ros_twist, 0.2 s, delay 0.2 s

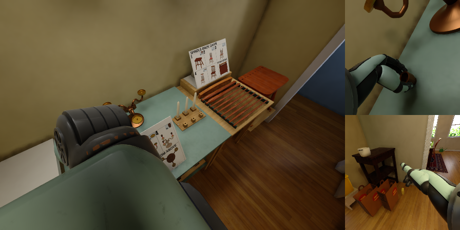R 277 -707 337, 74 6 -67, 8 -100 0, 0, tips 54 81 67, 19 68 88, 4 70 94. L -64 748 37, 0 0 -100, -43 -90 0, 27, tips 13 -18 104, 20 -58 105, 5 -57 106. Base. Head 54 50. Camera 36 62 785, 37 52 -77, 81 -59 0

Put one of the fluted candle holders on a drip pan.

right_twist: {linear: {x: 0.000, y: 0.000, z: 0.000}, angular: {x: 0.00, y: 0.00, z: 0.00}}
right_gripper: {position: 0.000}
right_thumb: {thumb_x: 0.000, thumb_y: 0.000, thumb_z: 0.000}
right_index: {index_x: 0.000, index_y: 0.000, index_z: 0.000}
right_middle: {middle_x: 0.000, middle_y: 0.000, middle_z: 0.000}
left_twist: {linear: {x: 0.000, y: 0.000, z: 0.000}, angular: {x: 0.00, y: 0.00, z: 0.00}}
left_gripper: {position: 0.010}
left_thumb: {thumb_x: 0.002, thumb_y: -0.031, thumb_z: -0.007}
left_index: {index_x: -0.004, index_y: 0.008, index_z: -0.006}
left_middle: {middle_x: 0.000, middle_y: 0.031, middle_z: -0.007}
cmd_vel: {linear: {x: 0.000, y: 0.000}, angular: {z: 0.00}}
head: {pan: 0.00, tilt: 0.00}
